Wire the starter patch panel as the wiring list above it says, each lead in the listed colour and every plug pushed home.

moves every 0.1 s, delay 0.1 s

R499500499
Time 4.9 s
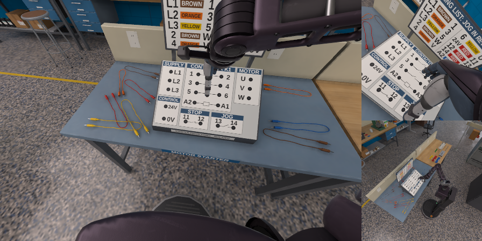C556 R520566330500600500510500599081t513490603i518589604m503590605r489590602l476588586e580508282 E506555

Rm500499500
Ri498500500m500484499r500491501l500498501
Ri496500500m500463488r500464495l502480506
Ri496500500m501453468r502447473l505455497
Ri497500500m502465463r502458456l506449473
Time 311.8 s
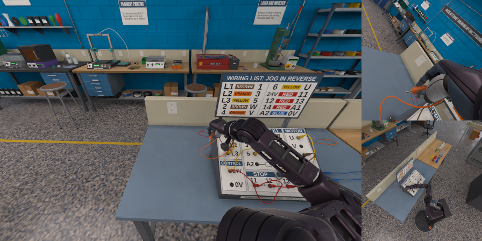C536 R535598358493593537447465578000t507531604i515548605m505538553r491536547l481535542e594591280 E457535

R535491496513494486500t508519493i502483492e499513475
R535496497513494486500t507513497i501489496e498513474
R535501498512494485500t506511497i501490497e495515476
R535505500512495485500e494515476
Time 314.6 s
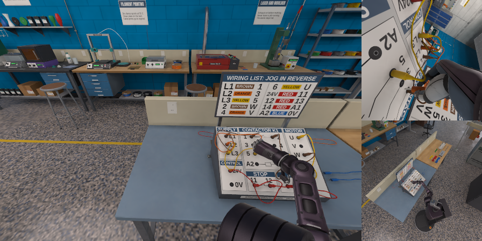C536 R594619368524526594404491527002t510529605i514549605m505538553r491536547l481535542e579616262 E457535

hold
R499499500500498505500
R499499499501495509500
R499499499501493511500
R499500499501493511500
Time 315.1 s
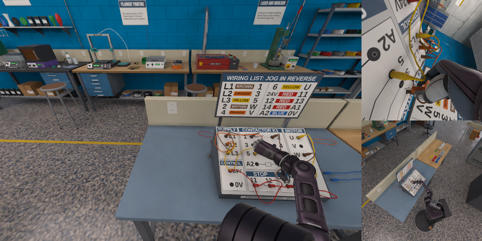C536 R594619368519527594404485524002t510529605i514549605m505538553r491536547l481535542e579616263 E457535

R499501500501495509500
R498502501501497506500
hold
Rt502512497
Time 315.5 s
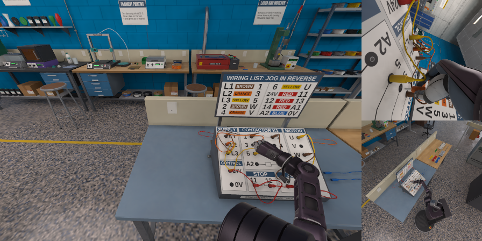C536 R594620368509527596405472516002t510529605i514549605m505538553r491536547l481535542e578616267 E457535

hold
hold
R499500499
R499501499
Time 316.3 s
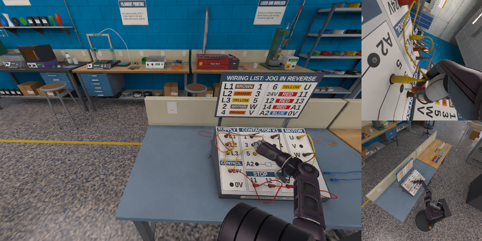C536 R594621368508527596405472516002t509529605i514548605m505538553r491536547l481535542e578616267 E457535

R499505503
R498505503
hold
Rt504513496
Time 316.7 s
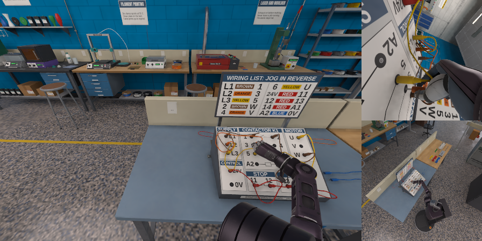C536 R594623369508527596405472516002t509529605i514548605m505538553r491536547l481535542e577616268 E457535

hold
hold
R499501501
R499502502
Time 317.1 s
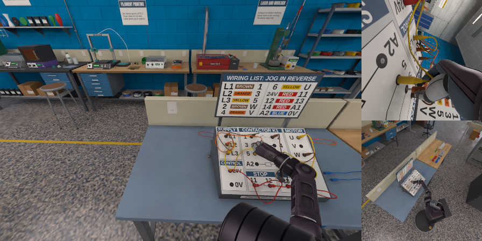C536 R594623369508527596405472516002t510529605i514549605m505538553r491536547l481535542e577617269 E457535

R499503503
R499504504t504514496i502487496
R499505504499500500500t505516495i503485495
R499506504t505518493i503483493
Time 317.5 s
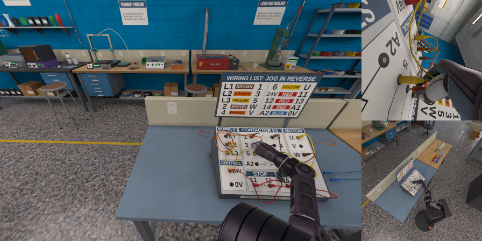C536 R594624370508527596405472516001t509530605i513549606m505538553r491536547l481535542e577617270 E457535

Rt506520493i503480492
Rt506521491i502478490
Rt507522491i504478490
hold
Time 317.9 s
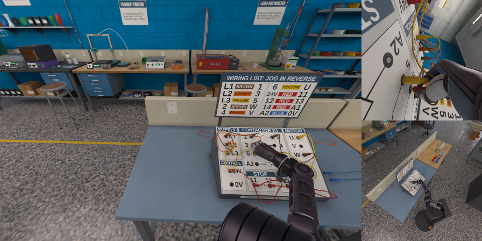C536 R594625370508528596405472516000t508531604i513549606m505538553r491536547l481535542e577616271 E457535

hold
R499500500t507520492i504480491l500500501
R499499499t506510497i502489496m500499504r500500501l500500502
R499499499t505494500i500505499m500499508r501498505l501498505
R499497498499500500500t504490500i499510500m500499505r501499504l501498506
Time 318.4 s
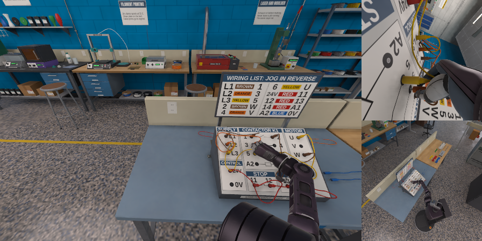C536 R594625370508528596405472516000t508530604i513549606m505537554r491536547l481535543e577616270 E457535

R499489496493500500500t504489500i499511500m500500503r500499503
R499482493486499501500t501493500i499507500m500500502r500500502l500499503
R500481493481499502500i500502500l500500501e529471490
R502485494480499502500t499500500i500499500m500500502r500500502l500500501
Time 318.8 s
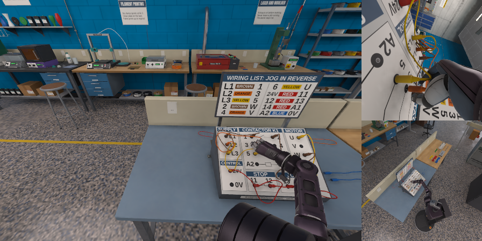C536 R594621368507537593405473518016t513520605i513559605m505536560r492534552l482533549e581613267 E457535

R504491497481500501500t500501500m500500502
R505496499481500501500r500500502
R506499500482500502500
R505500500485499501500
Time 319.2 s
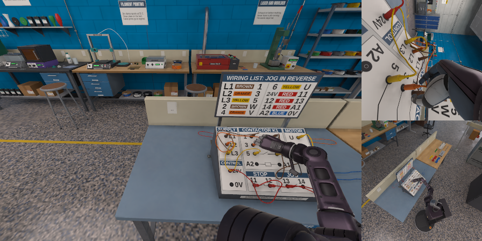C536 R596618366506561579406477525015t513520604i513559605m505536562r492534554l482533550e591601267 E457535

R503502501491499501500
R501503501496500500500
R500506503
R500509505
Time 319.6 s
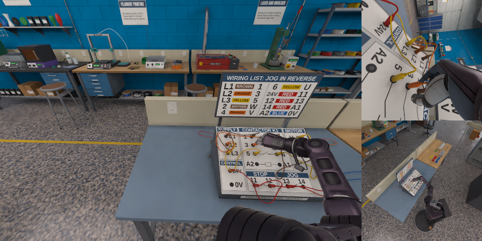C536 R598619366504572569406480527015t513520604i513560605m505536562r492534555l482533550e594595271 E457535

R499512507i500498500
R500516509
R500515509m500501500
Ri501496500
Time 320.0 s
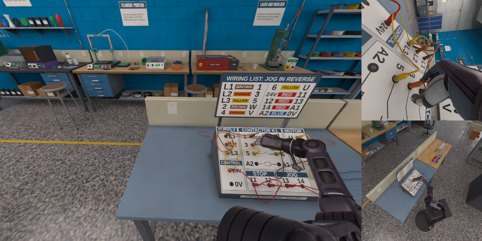C536 R598622369504571570406479527016t513520604i512561605m505536562r492534555l482533550e593596275 E457535

R501506503
R501502501
R499499501i502495500m500500501
R497497500
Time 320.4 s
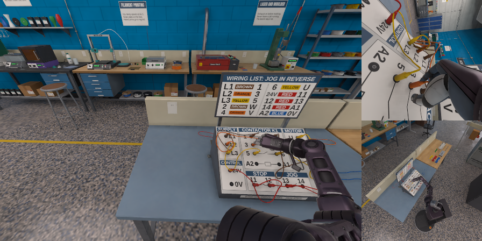C536 R598622369504572570406479527016t513520604i512561605m505537562r492534555l482533550e593596274 E457535

R492497501
R487497502i500496499m499500501
R489497502
R494498501i499501500
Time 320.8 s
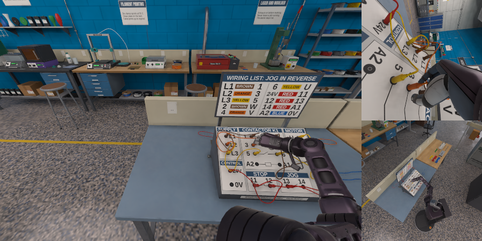C536 R595620368505572569406480527013t513520604i514556605m505537562r492534555l482533550e593596272 E457535

Ri499503500
hold
hold
R497488493
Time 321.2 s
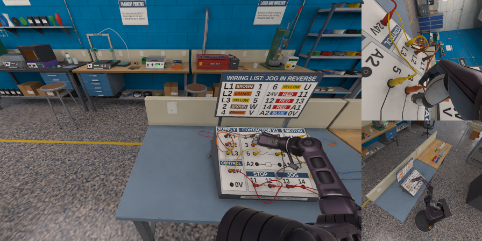C536 R595620368505572569406480527014t513520604i513558605m505537563r492534555l482533550e593596272 E457535

R493477486
R485469478e504498480
R477468475e499506480
R467473476e495512482
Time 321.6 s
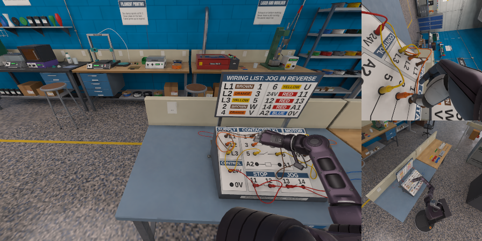C536 R591611362505572569406480528014t513520604i513558605m505537563r492534555l482533550e594595266 E457535

R459480479
R454484480
R454485480500499500500e493511489
R459486481e492512494
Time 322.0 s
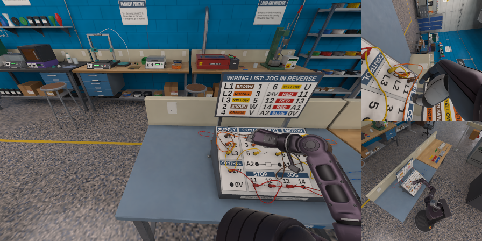C536 R575603353506572569406480528014t513520604i513558605m505537563r492534555l482533550e593598258 E457535

R465488485
R478493491
hold
hold
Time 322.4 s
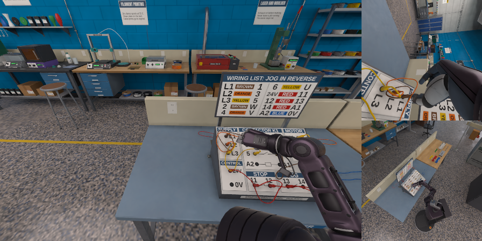C536 R564599347505572569406481527014t513520604i513558605m505537563r492534555l482533550e591602255 E457535

hold
R498500500
B502497504
B509488516
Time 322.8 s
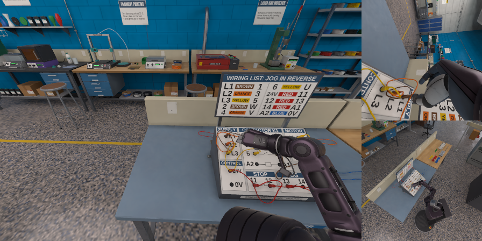C536 R564599347505572569406480527014t513520604i513558605m505537563r492534555l482533550e591602255 E457535

B519476533
B529464548
B535457557
B537455559
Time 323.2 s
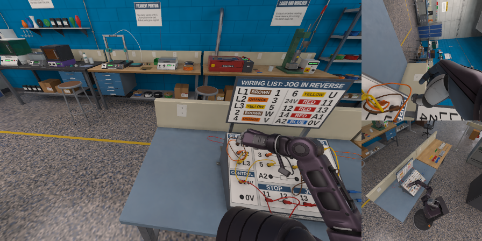C536 R564599349505572569406480527014t513520604i513558605m505537563r492534555l482533550e591602253 E457535

B534459556
B528466547
B518477531
B508489514
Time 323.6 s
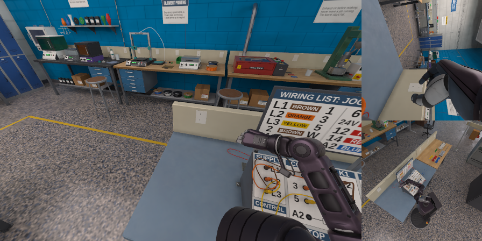C536 R564599347505572569406480527014t513520604i513558605m505537563r492534555l482533550e591602251 E457535

hold
hold
hold
hold
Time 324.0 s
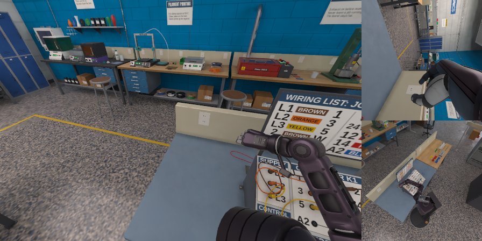C536 R564599347505572569406480527014t513520604i513558605m505537563r492534555l482533550e591602256 E457535

hold
hold
hold
hold
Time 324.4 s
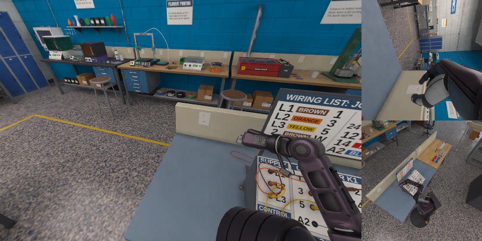C536 R564599347505572569406480527014t513520604i513558605m505537563r492534555l482533550e591602255 E457535

hold
hold
R502509509499507500500
R505519517499515500500
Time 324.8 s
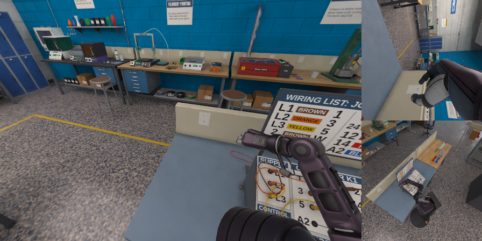C536 R564599348505572569406480528014t513520604i513558605m505537563r492534555l482533550e591602255 E457535

R507525521499519500500
R507525522498520500500
R507526523498520500500
R507526523498520500500
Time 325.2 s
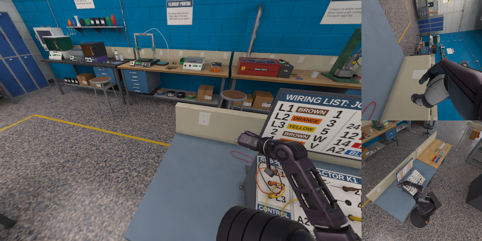C536 R568609356522574563417481552014t513520604i513558605m505537563r492534555l482533550e589606257 E457535

R507526523498520500500
R507525523498520499500
R508526523498520499500
R509528524498520499500
